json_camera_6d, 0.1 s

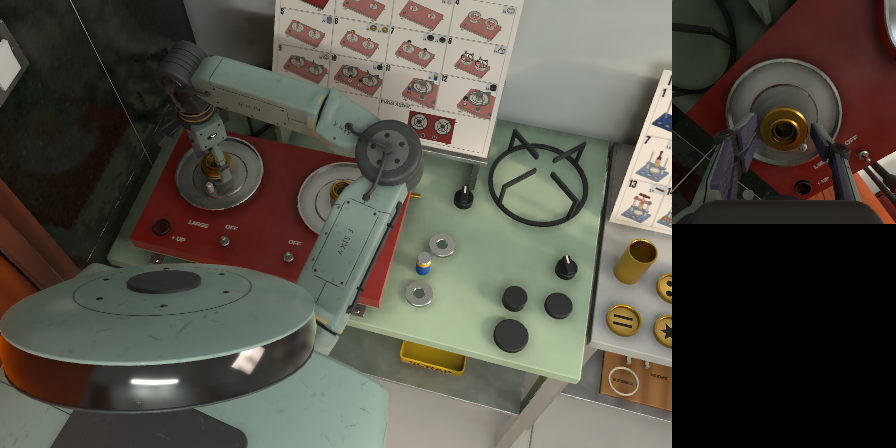R -228 -120 1284, 5 49 87, 56 71 -43, 67. Base. Camera 1918, -5 -49 -87
{"arm": {"position": [-0.228, -0.120, 1.284], "rotation": [0.830, -0.504, 0.240, 0.556, 0.708, -0.435], "gripper": 0.067}, "base": [0.000, 0.000, 0.000]}

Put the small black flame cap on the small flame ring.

{"arm": {"position": [-0.229, -0.123, 1.279], "rotation": [0.830, -0.504, 0.240, 0.556, 0.708, -0.435], "gripper": 0.067}, "base": [0.000, 0.000, 0.000]}
